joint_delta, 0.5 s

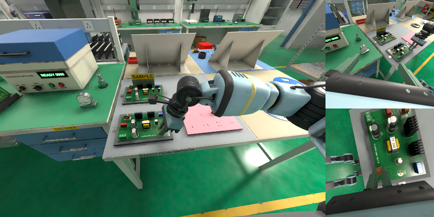R joints 121 29 -91 107 -86 67 -17, 471 -13 41, -2 39 -92, 100 6 0, 12. L joints 44 60 49 127 -78 97 -9, 392 410 286, 71 -48 -52, -62 -77 -13, 110. Torso joints 319. Base. Head -3 45. Camera 223 -5 422, 70 -4 -71, -6 -100 0

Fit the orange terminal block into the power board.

R494500497499494496499488 B500500500 E501500
